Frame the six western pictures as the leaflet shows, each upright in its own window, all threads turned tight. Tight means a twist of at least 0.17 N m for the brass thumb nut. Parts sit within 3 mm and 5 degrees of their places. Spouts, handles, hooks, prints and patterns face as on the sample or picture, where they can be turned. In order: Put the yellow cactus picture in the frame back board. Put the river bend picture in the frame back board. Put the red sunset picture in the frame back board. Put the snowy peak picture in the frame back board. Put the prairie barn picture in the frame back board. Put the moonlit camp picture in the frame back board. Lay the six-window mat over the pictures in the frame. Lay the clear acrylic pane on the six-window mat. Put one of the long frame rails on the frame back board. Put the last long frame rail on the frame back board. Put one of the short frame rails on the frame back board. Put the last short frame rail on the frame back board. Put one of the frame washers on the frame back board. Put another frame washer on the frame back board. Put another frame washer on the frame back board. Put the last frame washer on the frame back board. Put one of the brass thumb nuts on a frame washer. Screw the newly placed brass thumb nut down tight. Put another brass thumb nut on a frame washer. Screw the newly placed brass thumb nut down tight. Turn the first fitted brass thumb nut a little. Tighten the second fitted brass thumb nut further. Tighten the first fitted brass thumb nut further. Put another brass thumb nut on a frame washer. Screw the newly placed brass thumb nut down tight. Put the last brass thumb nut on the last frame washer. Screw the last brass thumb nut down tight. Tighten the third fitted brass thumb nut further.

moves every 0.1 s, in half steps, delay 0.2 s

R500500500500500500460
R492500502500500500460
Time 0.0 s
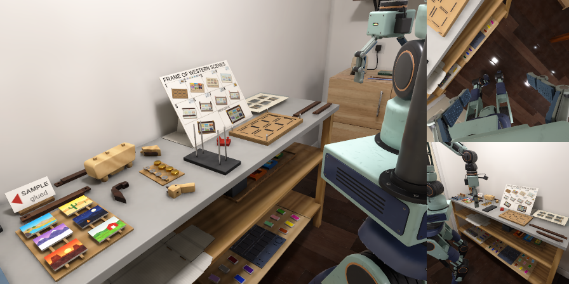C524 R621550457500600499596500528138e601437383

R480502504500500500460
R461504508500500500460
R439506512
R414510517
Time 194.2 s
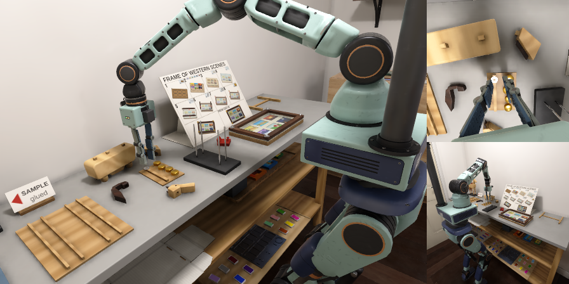C524 R440604462502600500549499587028e515490458

hold
hold
R500510500
R499522496
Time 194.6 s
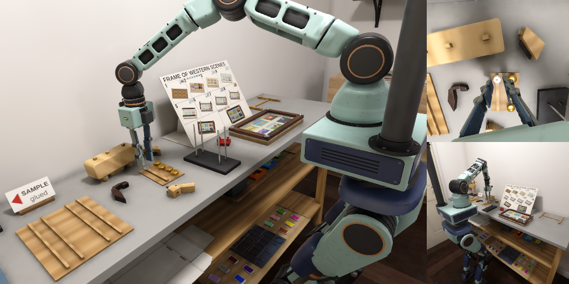C524 R440604461501600499549500587028e515490457

R497528496
R498524498
R500514500
hold
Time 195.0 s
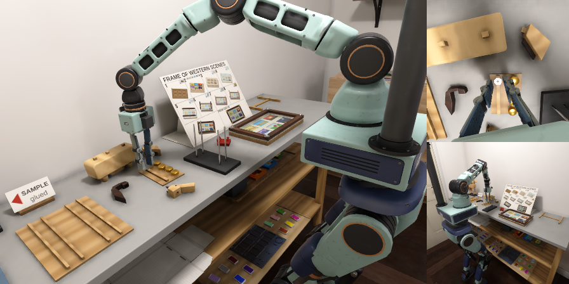C524 R439609460501600499549500587028e514493457

hold
R500500502500500500472
hold
hold
hold
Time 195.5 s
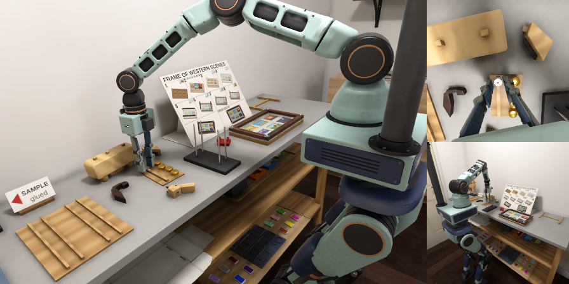C524 R439610461501600499549500587027e514494457

hold
hold
R500488500
R504478501
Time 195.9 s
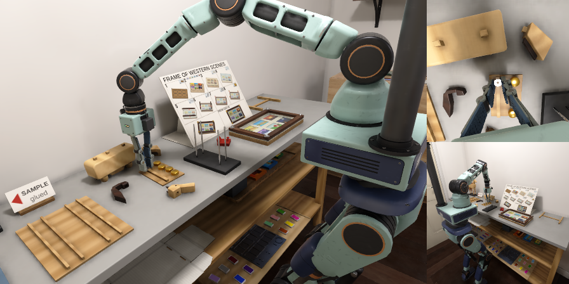C524 R439610461501600499549500587018e514494457

R521474516500502500500
R543476534
R565476553500502500500
R581480564500504500500
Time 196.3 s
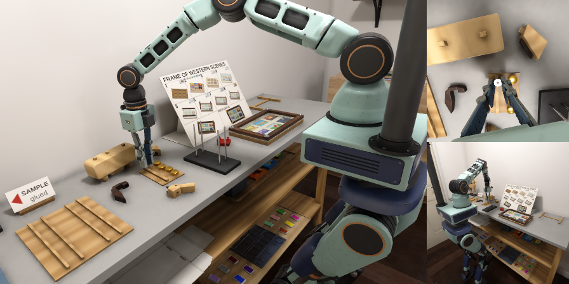C524 R441606462501600500550500587018e516490458

R594484574
R596484577500504498500e565454542
R598484577500506498500e567460542
R596486575
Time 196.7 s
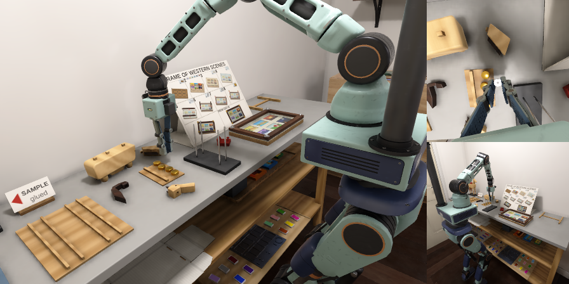C524 R458602475500600500552500586018e527478465

R599488573500504498500
R603490568500504498500
R606492563500504498500
R607492561500504498500
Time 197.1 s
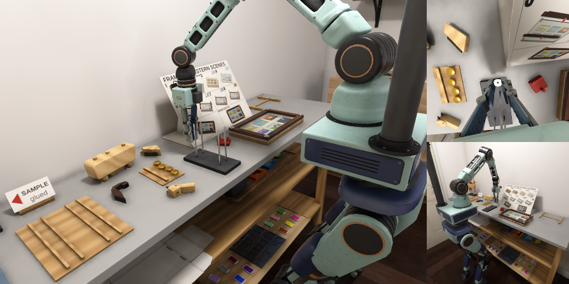C524 R483598493500600499555500583018e546468474

R609492560500504498500
R609494560500504500500
R609496560500504500500
R610498562502504498500e567490518
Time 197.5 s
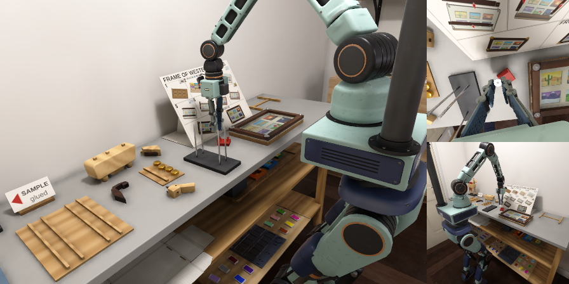C524 R506597507500600499557501582018e561462478

R610500562502504498500
R609500560500504500500
R609500560500504500500
R609502560500506498500
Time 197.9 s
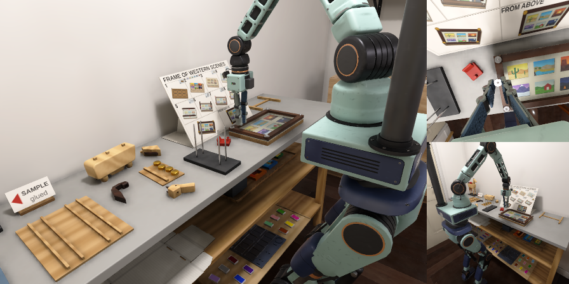C524 R527596518500600499559500580018e572461481

R607504561
R609506560500504500500
R607506559502504500500
R609506560502504500500
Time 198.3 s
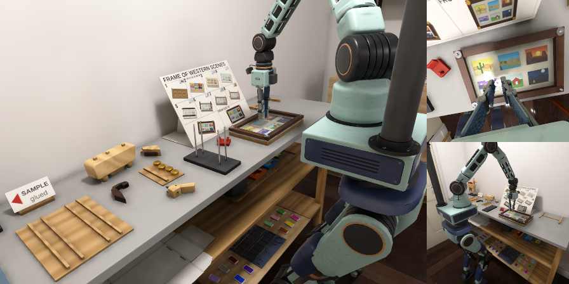C524 R551597532500600499562501578018e585461484

R603508560500504498500
R596508555500504498500e552526518
R580508546502504500500
R566508536
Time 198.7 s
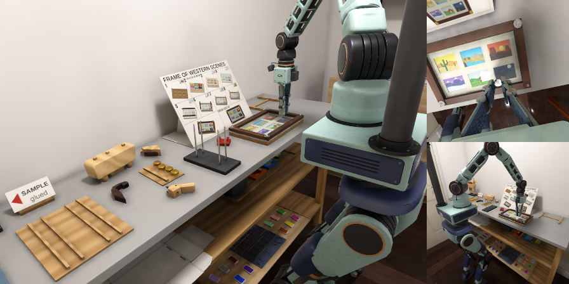C524 R575598544500600498565501576018e598466488

R544506526
R525504515
R511502506
hold
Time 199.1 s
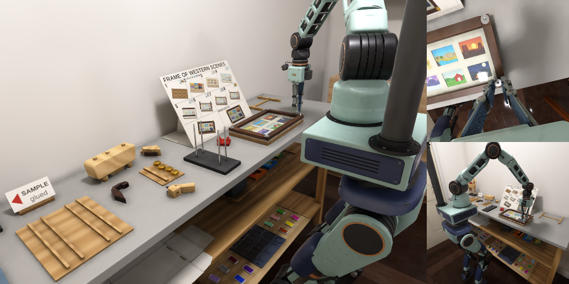C524 R589600553499600499566501575018e606470491

hold
hold
R503502495
R509504492500502500500
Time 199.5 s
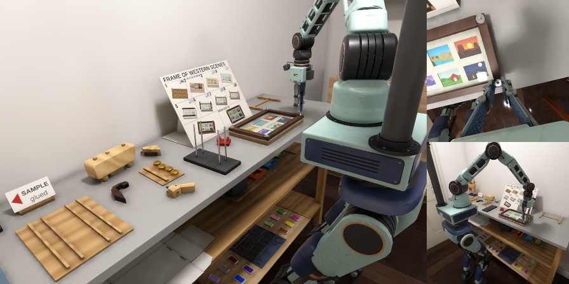C524 R591600553500600499566501575018e607471491

R511504492
R509502492
R503504495
R502506498
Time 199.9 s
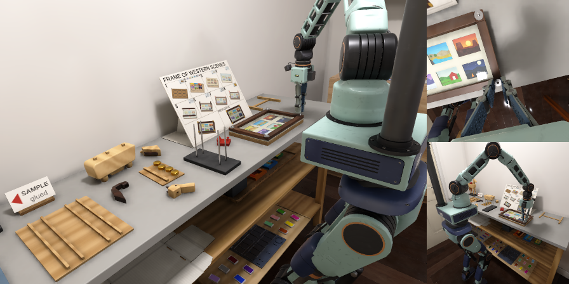C524 R592601552500600499566501575018e607470490

R500508500
R500510500
R500510500
R500510500
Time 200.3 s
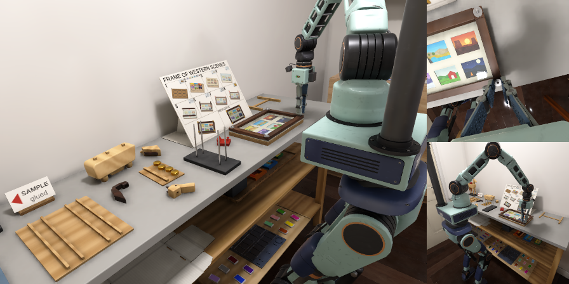C524 R593602551500600499566501575018e608470491

hold
hold
hold
R500500500500500500510
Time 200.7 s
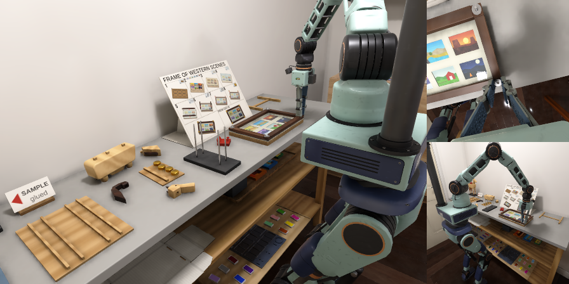C524 R593604551500600499566501575018e607472492

hold
hold
hold
R500494500
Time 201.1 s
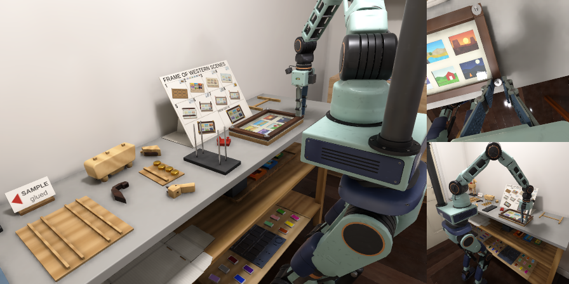C524 R593604551500600499566501575028e607471492

R500484500
R490474492500498500507
R473472477
R447476459
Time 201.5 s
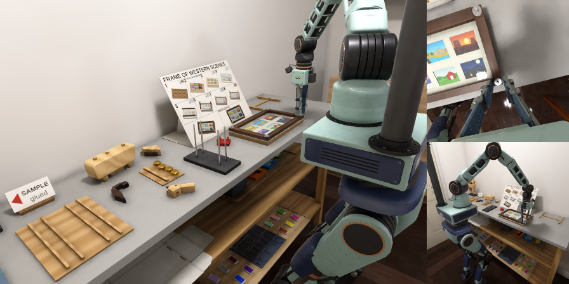C524 R593602552500600499566501575028e607471491

R426486443500498500500
R412492431500496500500
R406492424500496498500
R403492421498496500500e452472473
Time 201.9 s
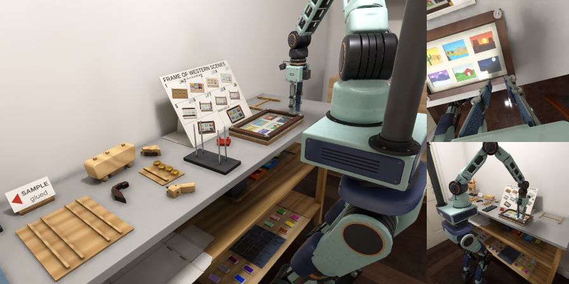C524 R582597543500600500565500576035e602464486

R401492421498496500500e454476474
R404494423498496500500
R404496423498496500500
R401498419498496500500
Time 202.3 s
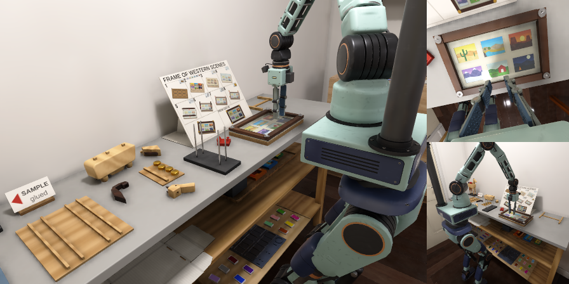C524 R561595526501600500563500578035e590457479

R401498421500496500500
R404500423500496502500
R404502423498496502500
R406504422498496500500
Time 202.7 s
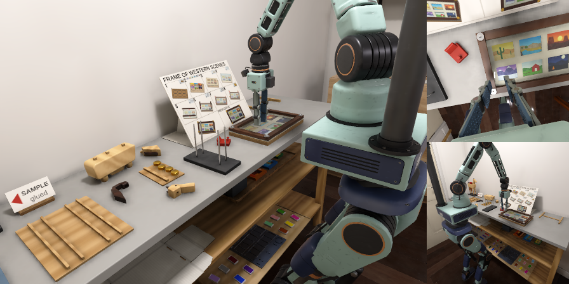C524 R540595509501600500561499580035e577454473

R404504423498496500500e446508486
R404506423
R401508421498496502500
R403510421
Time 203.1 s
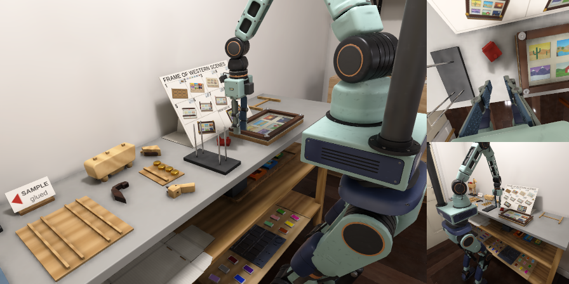C524 R517595490501600500558500581035e561455468

R409510420500496500500
R411512417500496500500
R408514414500496502500
R407516420500496502500
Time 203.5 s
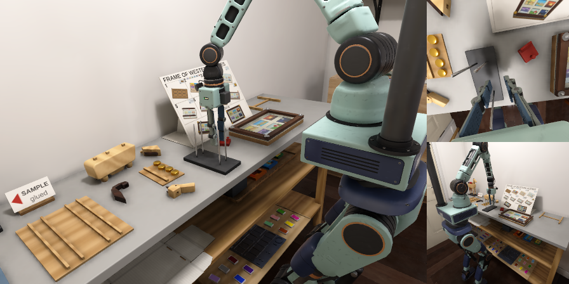C524 R498597475502600500556499583035e550458464

R408514432498496502500e440538483
R414514445498496502500e447540490
R429514461
R446510472500498502500
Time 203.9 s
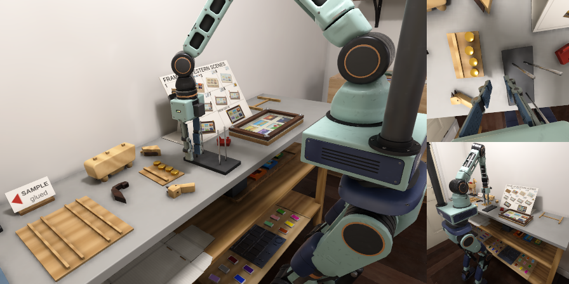C524 R478601458502600500554499584035e535465457

R464506484
R480504492
hold
hold
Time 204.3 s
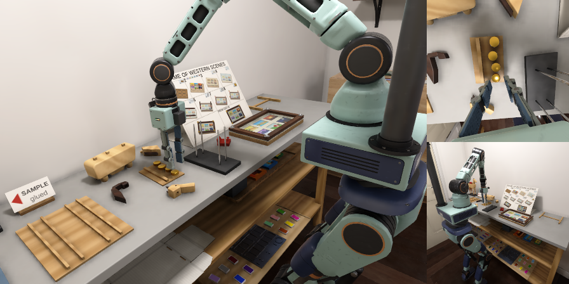C524 R465603451501600500552499585035e527471455

hold
hold
R500506502
R500514502
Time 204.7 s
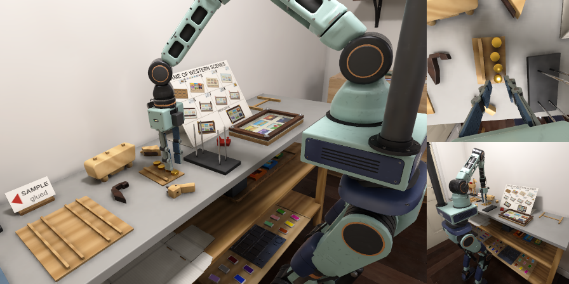C524 R465603451501600500552499585035e527472455

R498524500
R498528500
R500524500
R502516500
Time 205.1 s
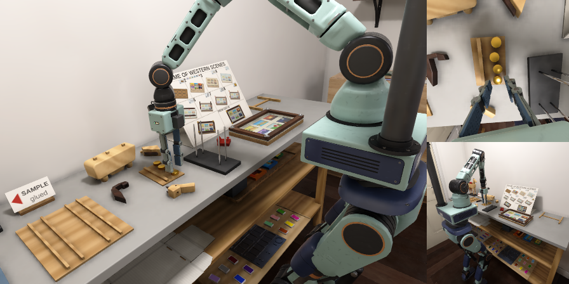C524 R465606451501600500552499585035e525473455

R502510500
R500504500
hold
R500500500500500500465
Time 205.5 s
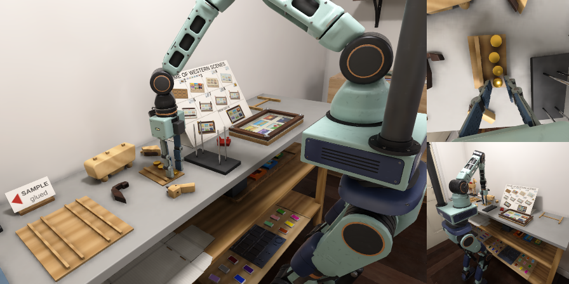C524 R465610451501600500552500585035e524475455

hold
hold
hold
hold
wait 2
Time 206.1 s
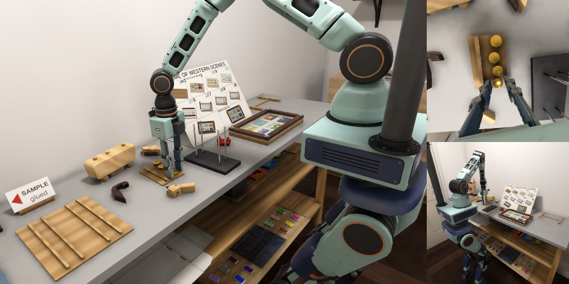C524 R465610451501600500552500585031e524475455

hold
hold
hold
R500488500
R502474502500498500500
